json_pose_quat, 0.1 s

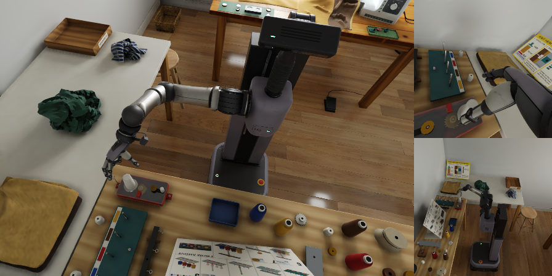R 432 -498 948, 34 26 -91, 61 -79 0, 81, tips 13 -11 103, 20 89 104, 5 90 105, -8 34 55. Base. Camera 761 -202 1728, -55 -3 -83, -14 99 6
{"arm": {"position": [0.432, -0.498, 0.948], "rotation": [0.069, -0.924, -0.315, -0.206], "gripper": 0.081, "thumb": [0.013, -0.011, 0.103], "index": [0.020, 0.089, 0.104], "middle": [0.005, 0.090, 0.105], "ring": [-0.008, 0.034, 0.055]}, "base": [0.000, 0.000, 0.000]}

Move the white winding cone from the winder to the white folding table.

{"arm": {"position": [0.427, -0.501, 0.941], "gripper": 0.077, "thumb": [0.013, -0.004, 0.104], "index": [0.020, 0.079, 0.105], "middle": [0.005, 0.083, 0.105], "ring": [-0.009, 0.034, 0.055]}}
